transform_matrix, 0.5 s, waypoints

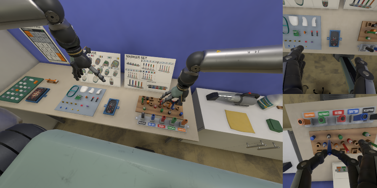R 483 -128 180, 0 -1 -100, -4 100 -1, 6, tips 0 -14 145, 23 78 145, 0 10 147, -23 82 144. L 447 378 329, 0 0 -100, 0 -100 0, 126, tips 0 76 145, 23 -74 147, 0 -74 147, -23 -74 147. Base. Camera 127 17 709, 57 12 -81, 21 -98 0
right matrix: -0.999 -0.042 0.003 0.483 -0.042 0.999 -0.007 -0.128 -0.003 -0.007 -1.000 0.180; gripper: 0.006; thumb: 0.000 -0.014 0.145; index: 0.023 0.078 0.145; middle: 0.000 0.010 0.147; ring: -0.023 0.082 0.144
left matrix: 1.000 0.000 0.002 0.447 0.000 -1.000 0.004 0.378 0.002 -0.004 -1.000 0.329; gripper: 0.126; thumb: 0.000 0.076 0.145; index: 0.023 -0.074 0.147; middle: 0.000 -0.074 0.147; ring: -0.023 -0.074 0.147
base: 0.000 0.000 0.000

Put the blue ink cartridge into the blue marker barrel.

right matrix: -0.999 -0.041 -0.001 0.420 -0.041 0.999 -0.006 -0.042 0.001 -0.006 -1.000 0.213; gripper: 0.000; thumb: 0.000 -0.005 0.142; middle: 0.000 -0.003 0.141; ring: -0.023 0.078 0.145
left matrix: 1.000 0.000 0.002 0.447 0.000 -1.000 0.003 0.378 0.002 -0.003 -1.000 0.329
